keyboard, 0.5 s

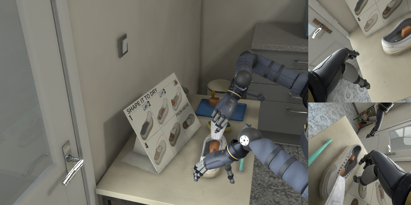R 239 758 1193, -39 90 17, -37 2 -93, 26, tips 15 18 124, 15 75 126, 6 43 74, -10 41 66, -21 39 60. L 181 794 920, 1 100 2, 94 0 -34, 96, tips 15 13 123, 21 -106 124, 4 -106 125, -13 -107 122, -28 -105 102. Camera 905, -2 47 88, 100 4 0

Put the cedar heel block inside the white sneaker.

R> d13 r15 w111 k1 e5 x1
